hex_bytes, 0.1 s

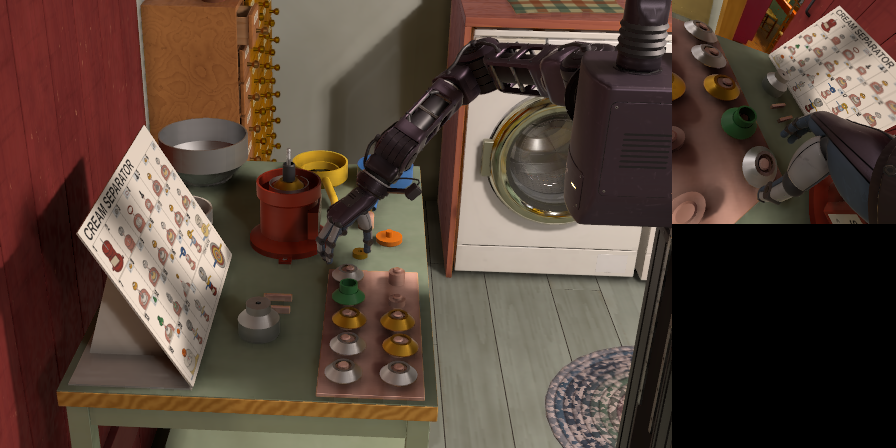R 33 835 1528, -2 100 0, -89 -2 -46, 68, tips 12 -1 105, 20 80 105, 5 80 105, -8 34 55, -18 33 49. Base. Camera 892, 1 45 89, 100 -2 0

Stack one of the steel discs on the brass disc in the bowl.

800800800800800800283800800800800800800800800800800800800800800800800800800
